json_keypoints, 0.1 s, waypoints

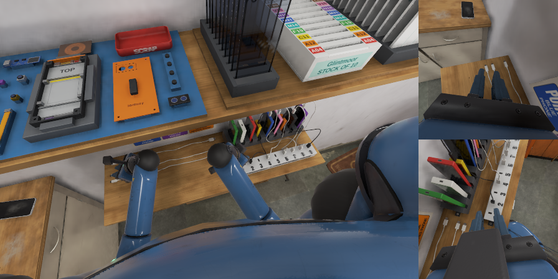R 375 -240 165, 24 -56 -80, -91 -41 1, 26. L 451 257 149, 29 68 -67, 92 -40 -1, 20. Base. Camera 95 -19 839, 50 -14 -86, -27 -96 0
{"right": {"points": [346.2, -173.5, 260.1, 396.0, -231.0, 164.5, 354.1, -249.7, 164.9]}, "left": {"points": [416.4, 175.2, 229.5, 469.2, 249.0, 148.4, 432.7, 264.9, 148.9]}, "base": [0.0, 0.0, 0.000]}

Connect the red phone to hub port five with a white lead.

{"right": {"points": [329.7, -160.6, 269.1, 381.2, -215.4, 172.8, 351.5, -247.7, 186.2]}, "left": {"points": [426.0, 184.4, 215.2, 474.5, 264.1, 137.1, 437.1, 277.6, 137.8]}, "base": [0.1, 0.3, 0.000]}
